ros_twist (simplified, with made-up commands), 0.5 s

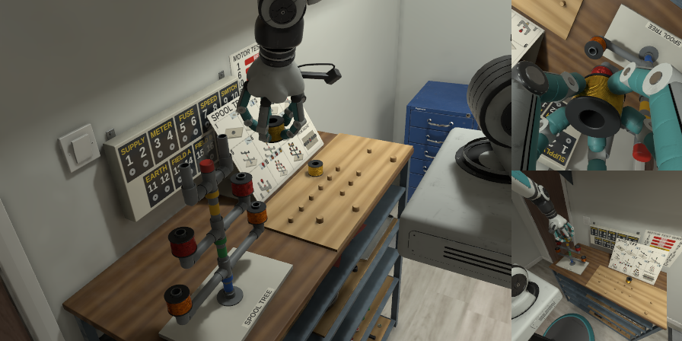R 447 90 402, 26 -18 -95, 42 90 -5, 42, tips 0 -29 146, 28 -9 146, 17 24 146, -17 23 146, -29 -10 146. Base. Camera 12 757 767, 51 -70 -50, -84 -54 -10

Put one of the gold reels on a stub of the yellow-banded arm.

twist: {linear: {x: 0.075, y: 0.217, z: 0.067}, angular: {x: 0.00, y: 0.00, z: -0.19}}
gripper: {position: 0.028}
thumb: {thumb_x: 0.000, thumb_y: 0.000, thumb_z: 0.000}
index: {index_x: 0.002, index_y: 0.003, index_z: 0.002}
middle: {middle_x: 0.000, middle_y: 0.000, middle_z: 0.000}
ring: {ring_x: -0.001, ring_y: 0.000, ring_z: 0.002}
little: {little_x: 0.000, little_y: 0.000, little_z: 0.000}
cmd_vel: {linear: {x: 0.000, y: 0.000}, angular: {z: 0.000}}
